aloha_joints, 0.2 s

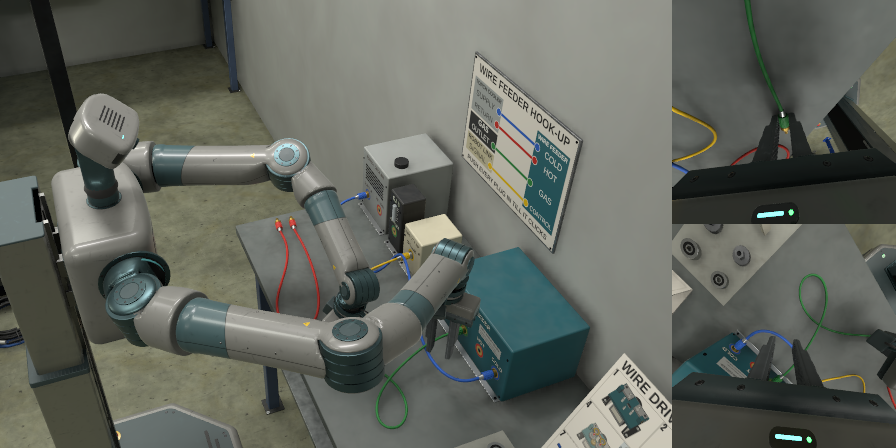R joints 106 48 -109 88 100 -83 -3, 659 -363 139, 0 0 -100, -66 76 0, 32. L joints 96 -19 -115 72 -65 84 28, 470 -165 16, -19 28 -94, -83 -56 0, 18. Torso joints 666. Base. Camera 51 -1278 1364, 29 72 -63, 93 -37 0
[1.674, -0.326, -2.005, 1.262, -1.142, 1.464, 0.488, 0.14, 1.849, 0.845, -1.908, 1.544, 1.754, -1.449, -0.057, 0.25, 0.666, 0.000, 0.000, 0.000]

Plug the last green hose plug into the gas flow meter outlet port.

[1.698, -0.318, -1.988, 1.278, -1.129, 1.477, 0.494, 0.00, 1.850, 0.845, -1.908, 1.545, 1.753, -1.449, -0.056, 0.25, 0.666, 0.000, 0.000, 0.000]
